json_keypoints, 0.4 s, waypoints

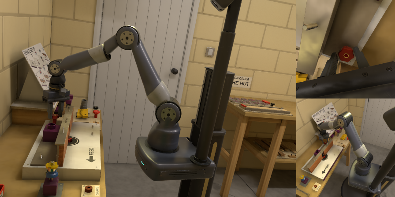R 539 -172 88, 0 0 -100, 83 56 0, 42. Base. Camera 540 1042 542, -33 -91 -26, -94 30 15
{"arm": {"points": [539.1, -171.9, 208.3, 513.9, -189.3, 88.2, 564.9, -154.8, 88.3]}, "base": [0.0, 0.0, 0.000]}

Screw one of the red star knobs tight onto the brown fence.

{"arm": {"points": [539.3, -172.0, 207.6, 537.4, -202.5, 87.5, 541.6, -141.1, 87.6]}}
